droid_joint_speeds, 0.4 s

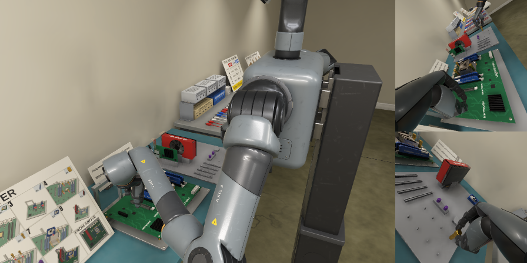R joints -51 80 -4 116 31 -10 34, 332 -458 52, 0 0 -100, 98 18 0, 0, tips 15 35 123, 25 58 125, 6 44 70, -13 40 62. L joints -4 43 -19 127 56 -69 -27, 432 171 117, 0 0 -100, -46 89 0, 0, tips 17 -36 124, 24 -56 125, 6 -44 75, -13 -40 67. Torso joints 780. Base. Camera -33 741 702, 37 -83 -43, -91 -41 0

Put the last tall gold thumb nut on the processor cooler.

[-0.05, 0.02, 0.05, 0.02, 0.01, 0.00, 0.01, 1.00, -0.001, -0.022, 0.008, 0.000, 0.020, 0.008, 0.000, 0.000, -0.011, 0.000, 0.003, -0.009, 0.00, 0.00, 0.00, 0.00, 0.00, 0.00, 0.00, 1.00, 0.000, 0.000, 0.000, 0.000, 0.000, 0.000, 0.000, 0.000, 0.000, 0.000, 0.000, 0.000, 0.000, 0.000, 0.000, 0.000]
